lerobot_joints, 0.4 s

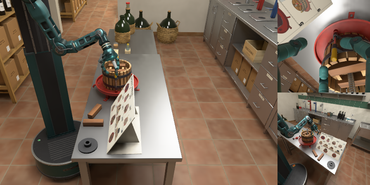R joints -67 13 103 -35 -86 -120, 309 378 261, 7 17 -98, -100 -5 -8, 66, tips 0 -41 153, 36 21 153, -36 21 152. Torso joints 829. Base. Camera 1530 -63 982, -73 38 -57, 44 90 2
{"j1.pos": -67.0, "j2.pos": 13.3, "j3.pos": 102.5, "j4.pos": -35.2, "j5.pos": -85.6, "j6.pos": -119.8, "grip.pos": 45, "thumb_x.pos": 0.0, "thumb_y.pos": -41.4, "thumb_z.pos": 152.6, "index_x.pos": 35.7, "index_y.pos": 20.6, "index_z.pos": 152.8, "middle_x.pos": -35.9, "middle_y.pos": 20.7, "middle_z.pos": 152.5, "t1.pos": 829.0, "forward.pos": 0.0, "left.pos": 0.0, "turn_left.pos": 0.0}

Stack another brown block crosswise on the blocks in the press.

{"j1.pos": -58.0, "j2.pos": 6.7, "j3.pos": 97.9, "j4.pos": -36.6, "j5.pos": -80.6, "j6.pos": -114.4, "grip.pos": 45, "thumb_x.pos": 0.0, "thumb_y.pos": -40.8, "thumb_z.pos": 152.5, "index_x.pos": 35.8, "index_y.pos": 20.8, "index_z.pos": 152.7, "middle_x.pos": -35.9, "middle_y.pos": 20.9, "middle_z.pos": 152.4, "t1.pos": 829.0, "forward.pos": 0.0, "left.pos": 0.0, "turn_left.pos": 0.0}
